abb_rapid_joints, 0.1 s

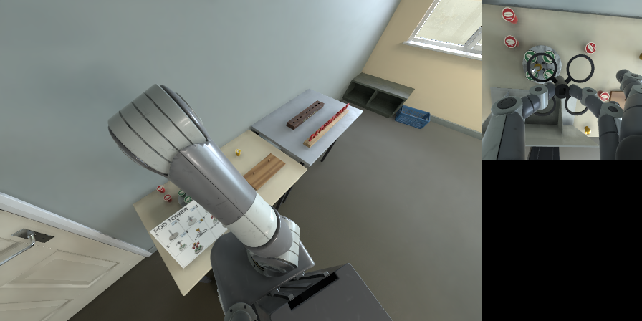R joints -50 30 -39 116 23 36 52, 577 153 1127, 22 2 -98, 33 -94 5, 18, tips 0 -21 175, 30 94 176, 0 20 177, -30 95 176. Torso joints 955. Base. Camera 9 126 1818, 57 -26 -78, -41 -91 0
MoveAbsJ [-50.2,30.4,-38.5,115.6,23.1,35.6,52.4], vmax, fine, tool0;
g_MoveTo 18.1;
Set_thumb [0.0,-21.4,175.1];
Set_index [30.3,94.2,176.3];
Set_middle [0.0,20.0,176.9];
Set_ring [-30.3,94.6,176.3];
Set_torso [955.3];
Set_base [0.0,0.0,0.0];

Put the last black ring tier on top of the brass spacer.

MoveAbsJ [-55.6,31.9,-39.5,113.1,21.6,37.5,58.1], vmax, fine, tool0;
g_MoveTo 3.4;
Set_thumb [0.0,-5.8,169.1];
Set_index [30.3,94.0,176.3];
Set_middle [0.0,-2.5,167.7];
Set_ring [-30.3,94.3,176.4];
Set_base [-0.1,0.0,0.0];
